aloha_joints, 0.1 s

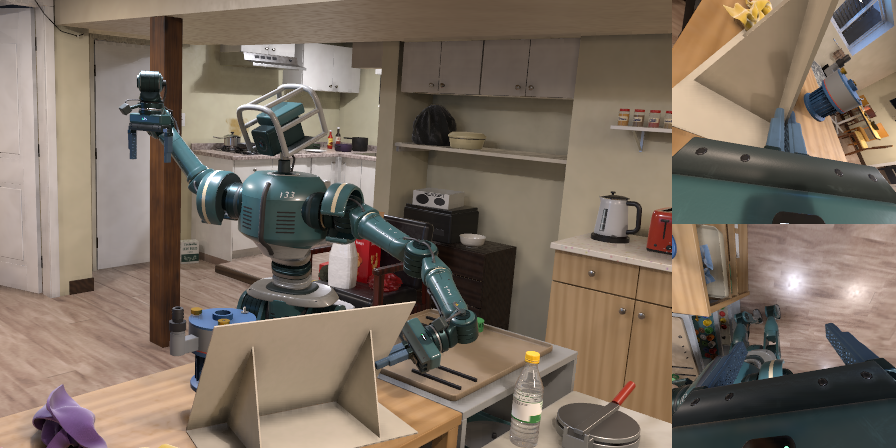R joints 0 134 40 98 -36 111 -144, 297 -292 467, 0 0 -100, 0 -100 0, 110. L joints 63 62 -78 31 -12 77 -71, 557 519 107, 62 -71 -32, -53 -69 50, 3. Torso joints 411. Base. Camera 1866 950 652, -91 -38 -18, -39 92 5
[1.107, 1.090, -1.367, 0.549, -0.207, 1.344, -1.246, 0.02, -0.007, 2.345, 0.703, 1.703, -0.631, 1.940, -2.522, 1.00, 0.411, 0.000, 0.000, 0.000]

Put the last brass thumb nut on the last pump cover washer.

[1.098, 1.110, -1.365, 0.595, -0.202, 1.317, -1.242, 0.00, -0.007, 2.344, 0.703, 1.703, -0.631, 1.940, -2.522, 1.00, 0.411, 0.000, 0.000, 0.000]
